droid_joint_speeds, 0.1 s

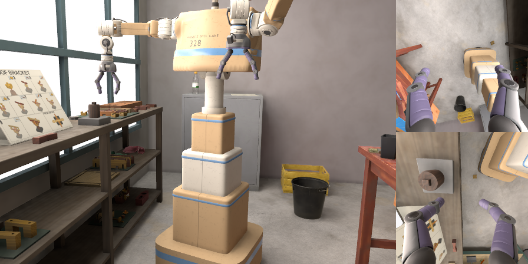R joints 97 75 -103 113 -83 -1 24, 300 -453 995, 0 0 -100, -24 97 0, 69, tips 0 -43 146, 0 43 146. L joints 120 31 -122 99 -70 22 -115, 410 278 1080, 0 0 -100, 0 -100 0, 126, tips 0 75 146, 0 -74 147. Torso joints 608. Base. Camera 1591 720 1078, -88 -45 -17, -46 89 1

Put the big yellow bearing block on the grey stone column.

[-0.01, 0.02, -0.01, -0.03, 0.02, 0.00, -0.05, 0.45, 0.000, 0.000, 0.000, 0.000, 0.000, 0.000, 0.00, -0.03, 0.01, 0.00, -0.01, 0.00, 0.02, 0.00, 0.000, 0.000, 0.000, 0.000, 0.000, 0.000, 0.000, 0.000, 0.116, 0.00]
